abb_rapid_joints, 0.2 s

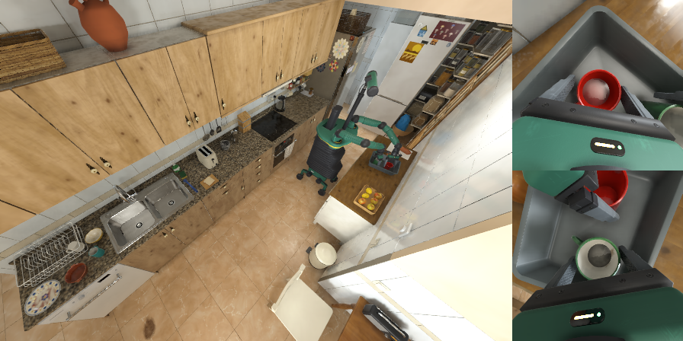R joints 19 72 65 93 -82 50 32, 567 33 56, 24 19 -95, 64 -77 1, 92. L joints 26 87 71 60 115 -51 -29, 702 77 41, 27 -37 -89, -82 -58 0, 99. Torso joints 742. Base. Camera 490 -2016 1690, -43 42 -80, 70 71 0
T_ROB_R: MoveAbsJ [19.1,71.5,65.1,93.3,-82.2,50.0,32.3], vmax, fine, tool0;
T_ROB_R: g_MoveTo 92.3;
T_ROB_L: MoveAbsJ [25.9,87.1,71.4,59.8,115.2,-50.7,-28.8], vmax, fine, tool0;
T_ROB_L: g_MoveTo 98.9;
Set_torso [741.9];
Set_base [0.0,0.0,0.0];

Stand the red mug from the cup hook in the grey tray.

T_ROB_R: MoveAbsJ [19.7,70.0,66.1,94.1,-80.9,50.8,32.0], vmax, fine, tool0;
T_ROB_L: MoveAbsJ [26.9,85.4,71.8,61.7,115.4,-51.4,-27.9], vmax, fine, tool0;
Set_base [0.0,-0.2,0.0];
